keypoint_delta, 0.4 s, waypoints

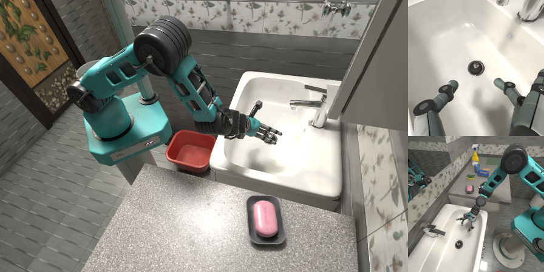R 145 649 580, 55 67 50, 67 0 -74, 53, tips 0 -34 121, 19 86 108, 0 33 123, -19 85 110. Camera 1518, -8 76 64, 100 10 0

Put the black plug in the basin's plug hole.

R499499499497500503503500496t500500500i500500500m500500500r500501499
